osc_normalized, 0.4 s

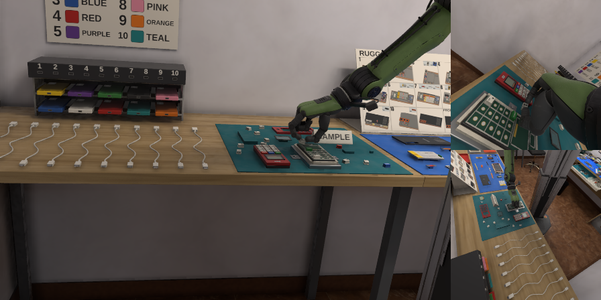R 226 -377 42, 27 -1 -96, 91 32 25, 4, tips 17 33 106, 18 59 108, 6 45 64, -10 42 57. Base. Camera 243 720 355, 16 -94 -31, -98 -19 7

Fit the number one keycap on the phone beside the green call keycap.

[-0.115, 0.098, 0.005, -0.016, -0.051, 0.106, 0.99, 0.000, 0.000, 0.000, 0.000, 0.000, 0.000, 0.000, 0.000, 0.000, 0.000, 0.000, 0.000, 0.000, 0.000, 0.000]
